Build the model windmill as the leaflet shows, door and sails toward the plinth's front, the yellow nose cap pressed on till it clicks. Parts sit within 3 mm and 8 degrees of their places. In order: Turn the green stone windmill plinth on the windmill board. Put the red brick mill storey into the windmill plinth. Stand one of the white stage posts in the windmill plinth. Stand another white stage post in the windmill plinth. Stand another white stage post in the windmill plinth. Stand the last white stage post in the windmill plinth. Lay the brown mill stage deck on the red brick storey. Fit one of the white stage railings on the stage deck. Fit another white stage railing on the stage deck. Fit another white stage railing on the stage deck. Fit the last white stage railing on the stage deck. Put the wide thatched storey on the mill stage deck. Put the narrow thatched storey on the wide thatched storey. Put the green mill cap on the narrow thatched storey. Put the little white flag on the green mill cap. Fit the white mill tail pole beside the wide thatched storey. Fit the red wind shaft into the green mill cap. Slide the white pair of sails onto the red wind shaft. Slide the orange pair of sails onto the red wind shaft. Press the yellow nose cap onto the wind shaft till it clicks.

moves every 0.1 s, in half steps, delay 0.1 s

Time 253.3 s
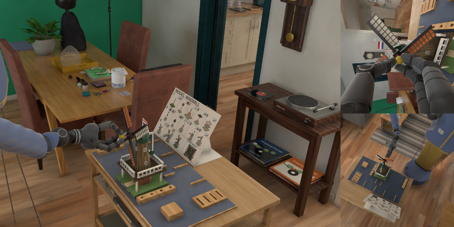C526 R451706608580524555479597487002t500487675i515518678m485506676e370620474

R508500507500496500500
R508498507
R506498509
R505498508
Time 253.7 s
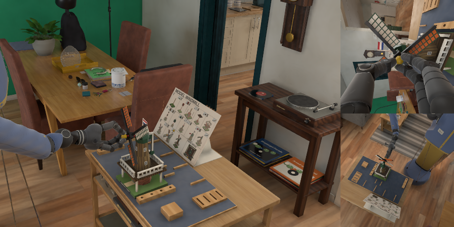C526 R454706609579524557480597487002t500487675i515518678m485506676e371620474

R503498507
hold
hold
hold
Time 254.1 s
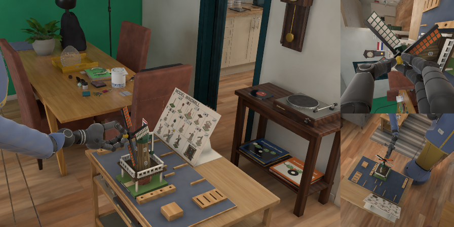C526 R455706610578524557480597487002t500487675i515518678m485506676e372621475

Ri500483493
hold
R498498503
R500498504
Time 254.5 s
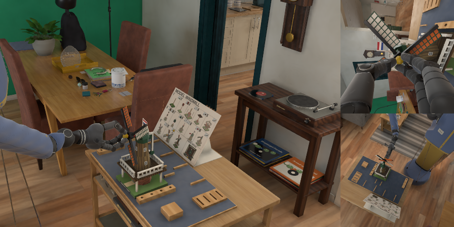C526 R455706610578524557480597487002t500487675i515518678m485506676e372621475

R500498507500498500500
R502498508
R505498508
R505498508
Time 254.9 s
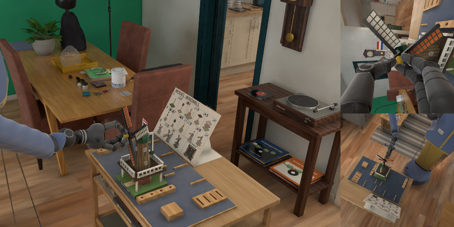C526 R456706611578524558480597487002t500487675i515518678m485506676e373621475

R505498508
hold
R506500506
Ri500483493m500502501
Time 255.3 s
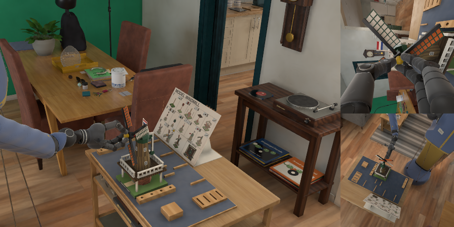C526 R456706611578524558480597487002t500487675i515518677m485506676e373622475

hold
hold
R498498503
R494496499
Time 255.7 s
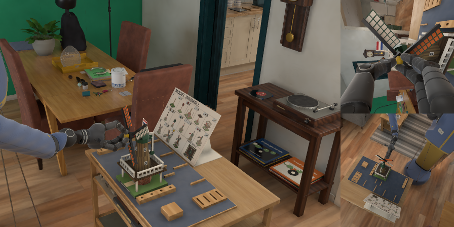C526 R456707611578524558480597487002t500487675i515518677m485506676e373622476

R492496498
R490494497
R488494497
R489494498
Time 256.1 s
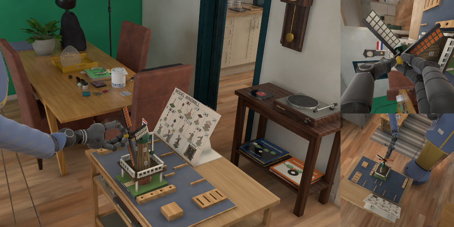C526 R456706611578524558480597487003t500487675i515518677m485507677e372621475

hold
hold
hold
hold
R500498504498502499500
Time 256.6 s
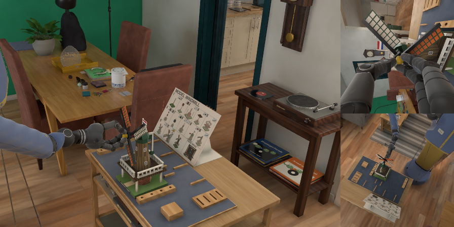C526 R455706610578524558480597487003t500487675i515518677m485507677e372621475

R501498505498504499500
R502498508497506501500
R501498505
R501498505
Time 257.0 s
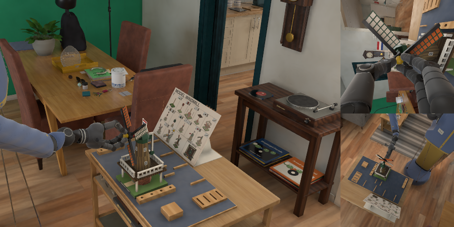C526 R455706611579525556479597486003t500487675i515518677m485507677e373622476

R498498503500502500500
hold
hold
hold
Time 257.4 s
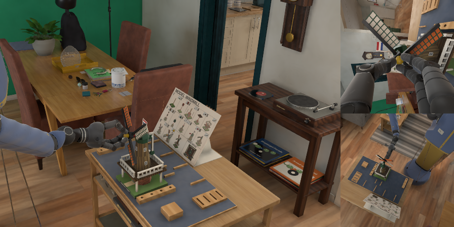C526 R456706611580525554479597486003t500487675i515518677m485507677e374623476

Rt500505498i500491497m500501500
Rt500501500i500499500m500501500
Rt500498500i500501500m500502500
Rt500497500i500502500m500503501
Rt500496499i500503499m500505500
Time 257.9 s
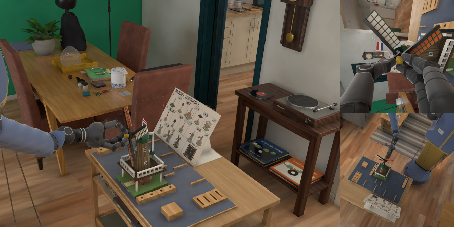C526 R456706611580525554479597486005t500486676i515520678m485507676e374623476

Rt500492500i500507499m500515501
Rt500491501i500509500m500519501
Ri500507500m500514501
Rt500496501i500501501m500506501
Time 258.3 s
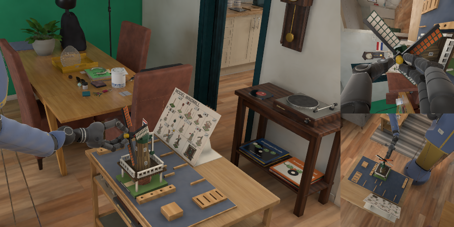C526 R456706612580525554479597486021t500479676i515526677m485518677e374623476

Ri500496501
R492496498
R484492492t500499500i500497500
R474488482497498498500
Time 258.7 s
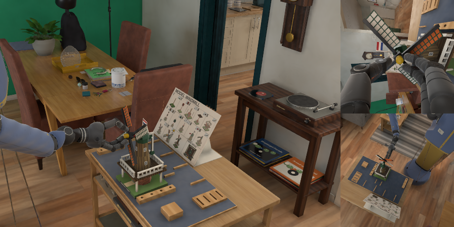C526 R455706611580525554479597486028t500475676i515526678m485525678e374622476

R466482470490498497500
R476478462476494493500
R500474458457486486500
R521472454444480480500
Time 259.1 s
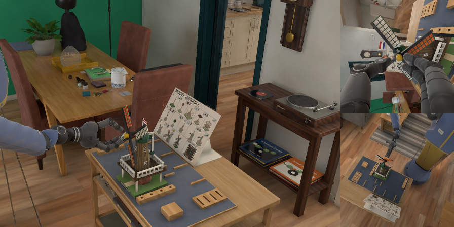C526 R450703605580528554482596477028t500474676i515525678m485525678e366616471

R530472450435476480500
R533470450432472480500e427454474
R532470451435470480500e432468478
R530472455442472484500e447474484
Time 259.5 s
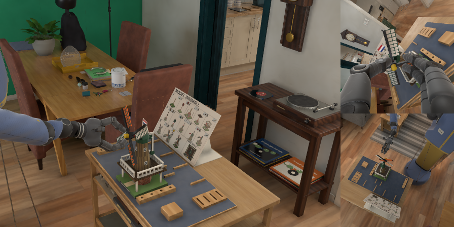C526 R456698595576540551503577436028t500474676i515525678m485525678e352606466

R524476461452476487500
R517482473463480492500
R509486485475486494500
R506490494488492497500
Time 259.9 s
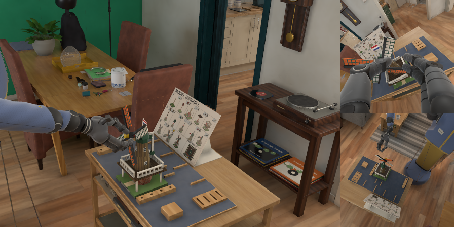C526 R462694586572550548524548415028t500474676i515525678m485525678e344602464

hold
hold
hold
hold
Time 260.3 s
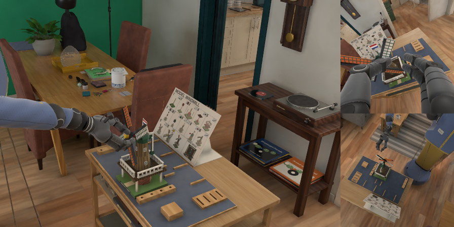C526 R463693585571552548527543414028t500474676i515525678m485525678e343601464

hold
hold
hold
hold
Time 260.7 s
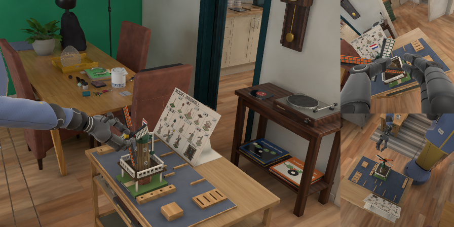C526 R463693585571552548527543414028t500474676i515525678m485525678e343601464

hold
hold
hold
hold
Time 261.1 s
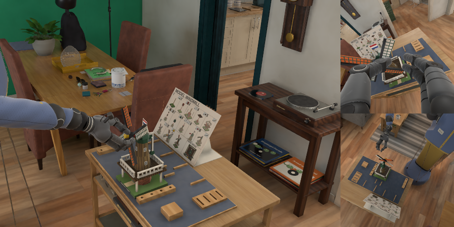C526 R463693585571552548527543414028t500474676i515525678m485525678e343601464

done
